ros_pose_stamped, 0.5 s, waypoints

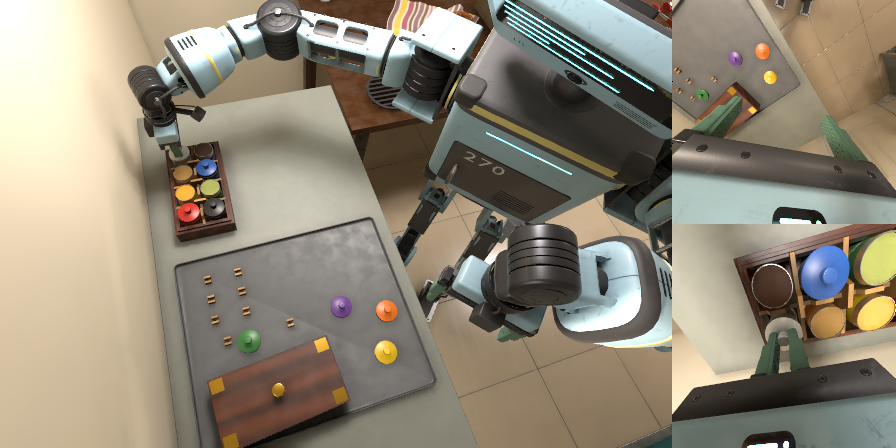R 373 -737 88, 0 0 -100, 68 74 0, 14. L 480 20 356, 0 -1 -100, 0 100 -1, 110. Base. Camera 739 -117 946, -42 -17 -89, -51 86 8
right_pose: {position: {x: 0.3734, y: -0.7367, z: 0.0883}, orientation: {x: 0.363, y: 0.932, z: 0.001, w: 0.000}}
right_gripper: {position: 0.0137}
left_pose: {position: {x: 0.4803, y: 0.0202, z: 0.3559}, orientation: {x: -0.001, y: 1.000, z: -0.003, w: 0.001}}
left_gripper: {position: 0.1100}
base: {forward: 0.0000, left: 0.0000, turn_left: 0.000}

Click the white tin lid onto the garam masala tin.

right_pose: {position: {x: 0.3734, y: -0.7367, z: 0.0783}, orientation: {x: 0.368, y: 0.930, z: -0.002, w: -0.001}}
right_gripper: {position: 0.0000}
left_pose: {position: {x: 0.4794, y: 0.0210, z: 0.3559}, orientation: {x: -0.001, y: 1.000, z: 0.000, w: 0.001}}
base: {forward: 0.0006, left: 0.0000, turn_left: 0.000}
